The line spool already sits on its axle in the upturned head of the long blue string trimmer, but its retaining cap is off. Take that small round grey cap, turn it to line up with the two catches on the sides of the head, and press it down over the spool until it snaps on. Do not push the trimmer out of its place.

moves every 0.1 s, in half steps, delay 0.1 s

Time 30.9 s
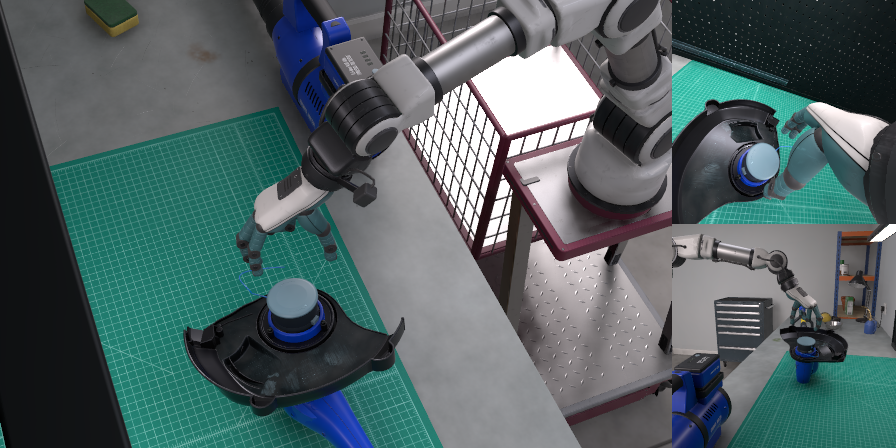C554 R500769438514598485401512489082t515498624i524595626m506595625r490540566e602707505

R552462549
R547470541
R535478530
R522484522
R514490514
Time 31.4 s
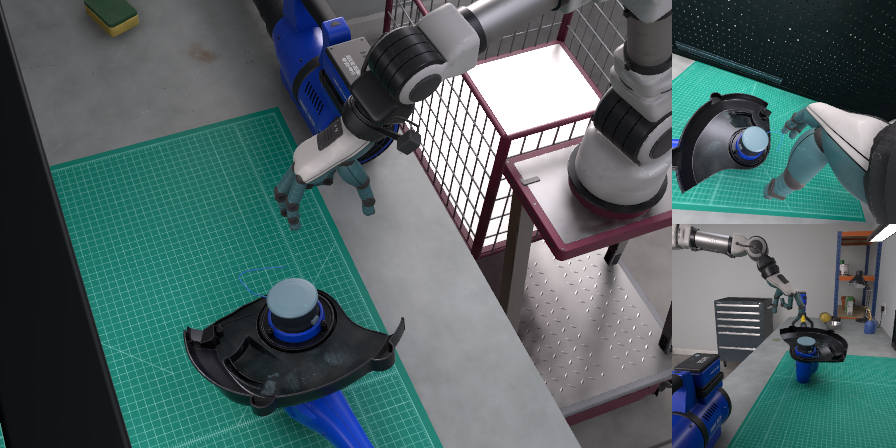C554 R511762448514598485401512489082t515498624i524595626m506595625r490540566e612702513

hold
hold
hold
hold
hold
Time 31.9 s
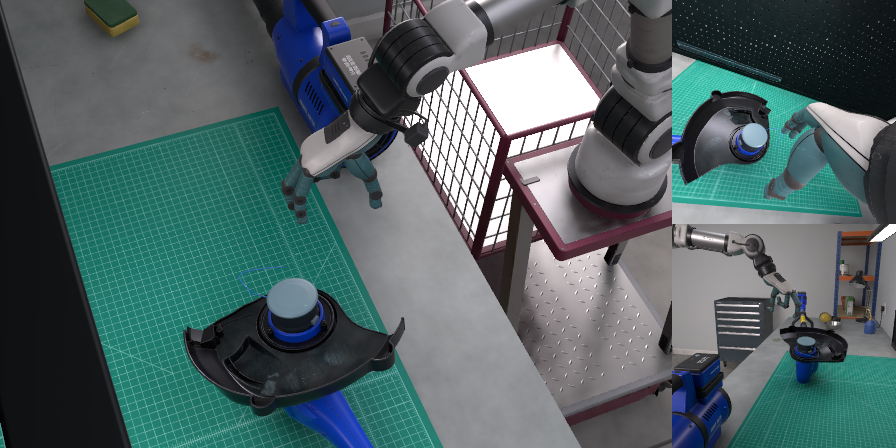C554 R512761448514598486401513489082t515498624i524595626m506595625r490540566e613701513

hold
hold
hold
hold
hold
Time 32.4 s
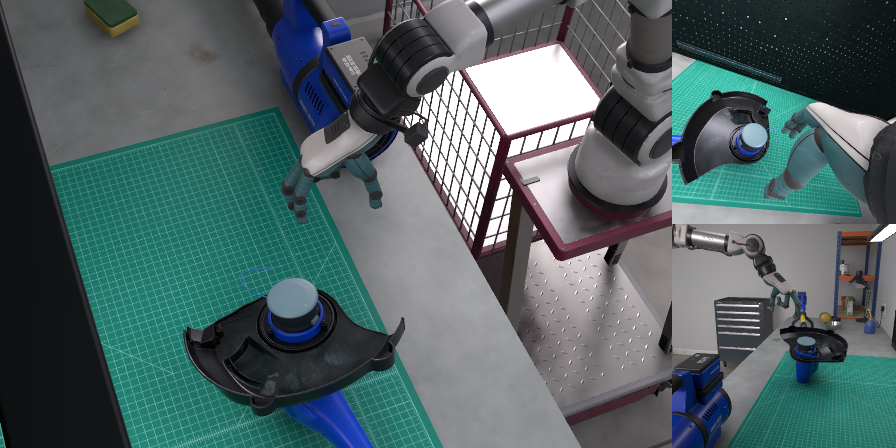C554 R512761448514598486401513489082t515498624i524595626m506595625r490540566e613701513

done
